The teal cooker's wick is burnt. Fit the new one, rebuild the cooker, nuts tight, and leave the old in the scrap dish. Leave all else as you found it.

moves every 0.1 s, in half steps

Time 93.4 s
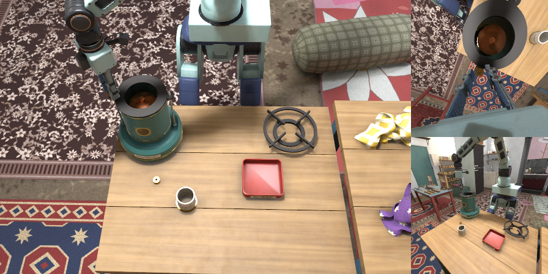C559 R422716423500600500562500421034e498607446

R500500500500500500467
R500500500
hold
hold
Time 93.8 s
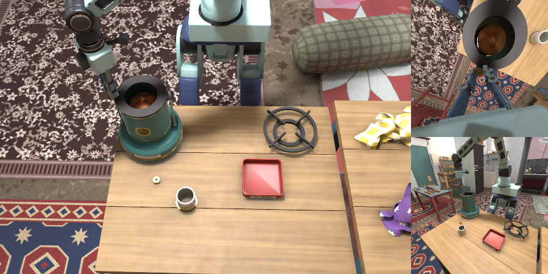C559 R422716423500600500561500421021e498607446

hold
hold
R500500498500496500500
R500500498500476500500
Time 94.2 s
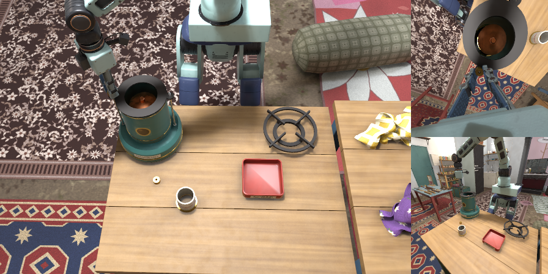C559 R422716423500600500562500422020e498607446

R500500500500452500500
R500500500500426500500
R500500500500404500500
R500500500500394500500
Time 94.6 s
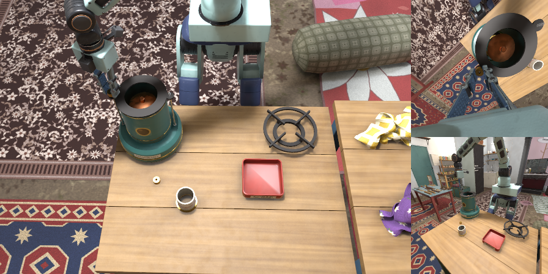C559 R422716423500600500594500465020e495604450

R500500500500394500500
R500500500500392500500
R500500500498394500500
R500500500498392500500
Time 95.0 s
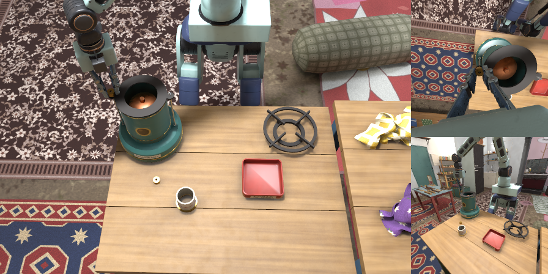C559 R422716423500600500590500544020e490601457

R500500500500392500500
R500500500500394498500
R500498500500394498500
R500498500500392498500
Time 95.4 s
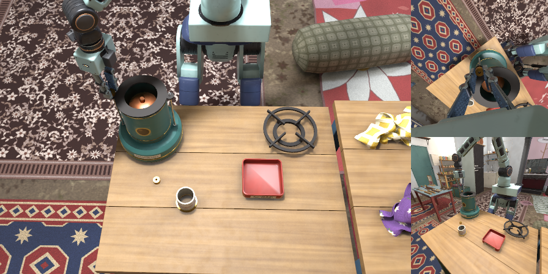C559 R422716423499600500529500596020e486599462

R500498500500394498500
R500498500500394498500
R500498502500392498500
R500498502500392498500
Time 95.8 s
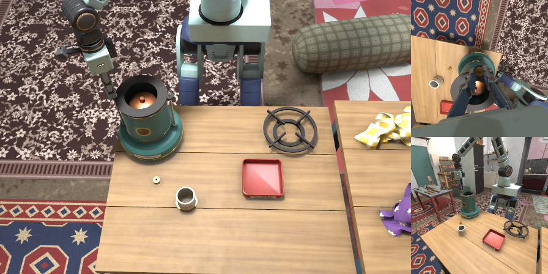C559 R422716423500600500450500587020e483598466

R500498502500394500500
R500498502500392500500
R500498502500394498500
R500498502500392498500
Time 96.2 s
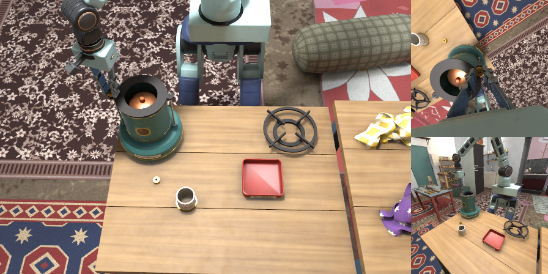C559 R422716423500600500406500533020e479597469

R499498504500392500500
R499498504500394500500
R497498503500392500500
R497498503500394500500
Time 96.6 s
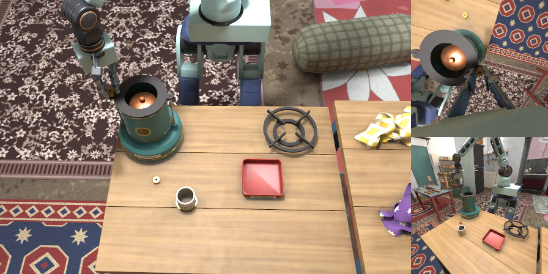C559 R422716423500600500417500444020e477597473

R497498503502394500500
R497498503502394500500
R497498503502394499500
R497498503502392499500
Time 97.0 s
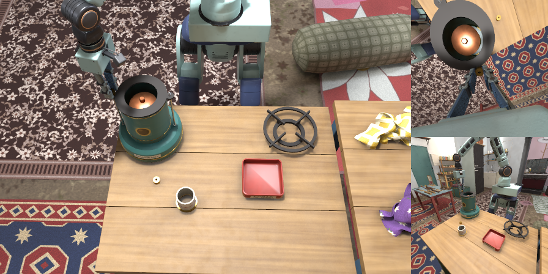C559 R423716423500600500474500404020e474597476

R495498503500392500500
R495498503500394500500
R495498503502396500500
R498500501502416500500e466508531
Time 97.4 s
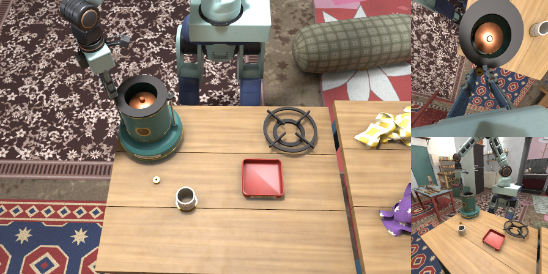C559 R423716423500600500560500420020e470597479

R497500503500442500500e441514553
R495498503498462500500e438518559
R495494503500480500500
R496494501
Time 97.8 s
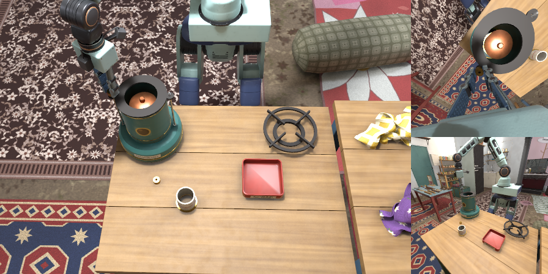C559 R423715423500600500583500444020e460600488

hold
hold
R497482503e501498513
R498464501e503496519
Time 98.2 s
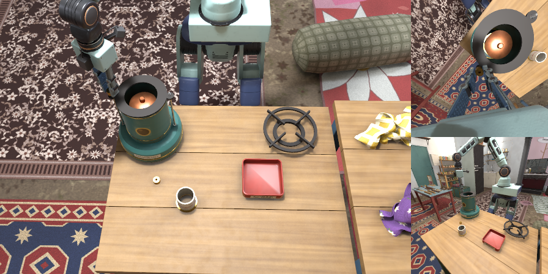C559 R423715423500600500583500444020e460600489

R504452493500504500500e503496519
R516450479500508500500e506496508
R530466456500520500500
R546486433500532500500
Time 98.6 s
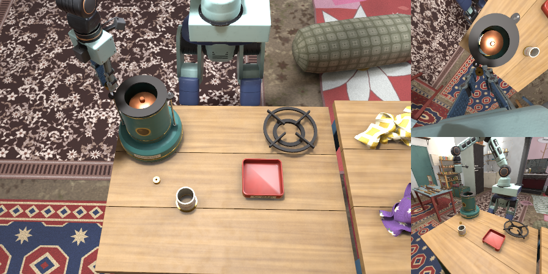C559 R425704418500600500578500438020e462599490

R556508417500542500500
R559524414498548500500
R556540415498550500500
R553548419498552500500
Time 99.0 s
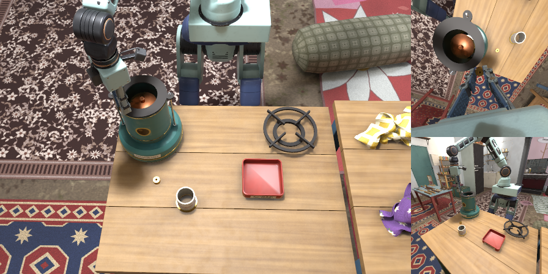C559 R436707402500600501556500417020e461603476

R550556424498552501500
R549564428498552501500
R548572434498550501500
R543578436498550500500
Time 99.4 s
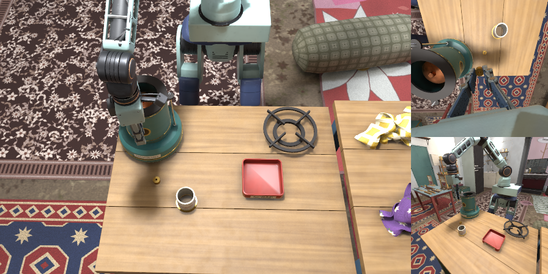C559 R449723384500600501516501401020e462611460

R537582443498552501500
R533588452498552501500
R526594461498550500500
R521598466498550500500
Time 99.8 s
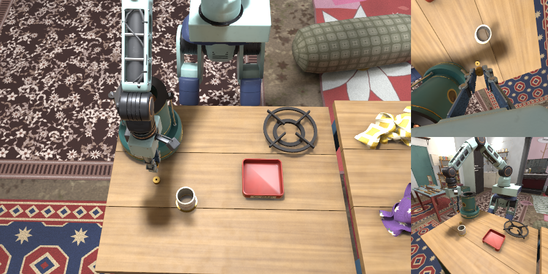C559 R456742373500600501477501403020e464622444

R516602475498550501500
R512600484500546502500
R504592491498536500500
R501582496498522500500
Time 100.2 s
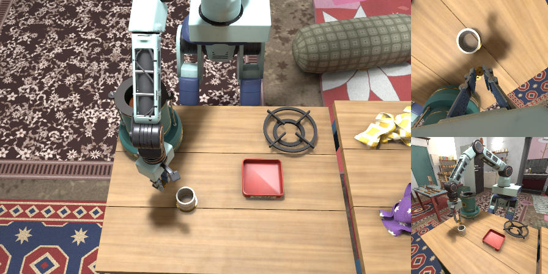C559 R458765369500600501446501416020e466636433

R500560502498510500500
R502542500500504502500
R500532502
R498524500500500500500
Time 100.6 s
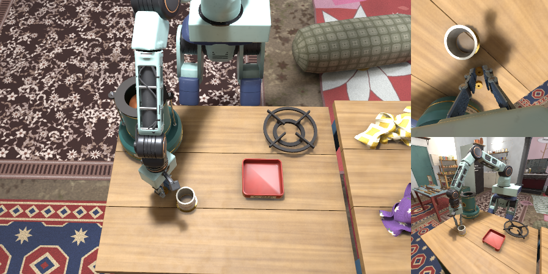C559 R458776369499600500442500419020e467642429

R500512500
hold
hold
R500502500500500500516
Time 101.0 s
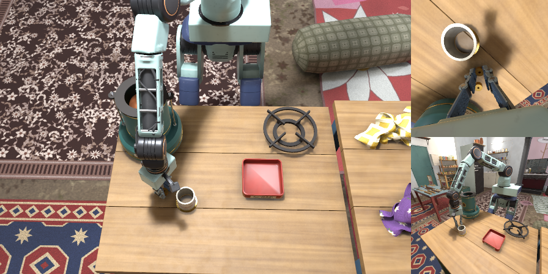C559 R458777369500600500442500419020e466644429

hold
hold
hold
hold
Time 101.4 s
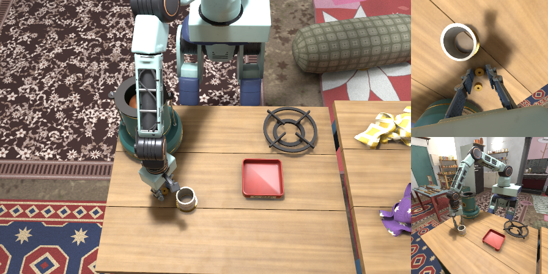C559 R458777369500600500442500419037e466644429

hold
R500490500
R500474500
R500450500500504500500
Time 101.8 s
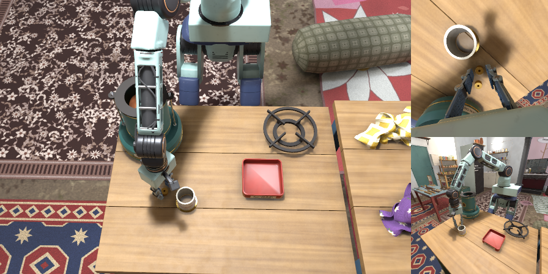C559 R458773369500600500441500419037e466642430

R500426500500510500500
R500406502500522500500
R501398504500540500500
R500396508500552500504
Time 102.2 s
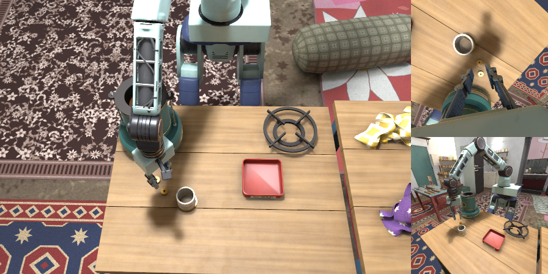C559 R458753369499600499425499434037e470629436

R500398515500556498500
R500398523500558498500
R500402533502558500500
R500408543502558500503
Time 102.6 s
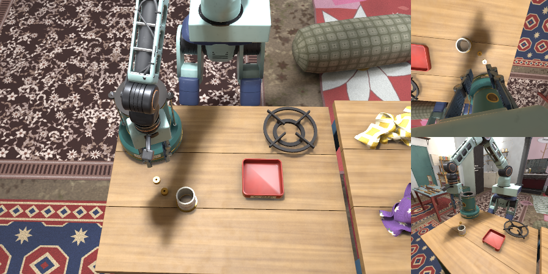C559 R458731375499600500404499473042e476614445

R499412555502558499500
R497422569502556499500
R497432580500558500500
R499448588500556500504
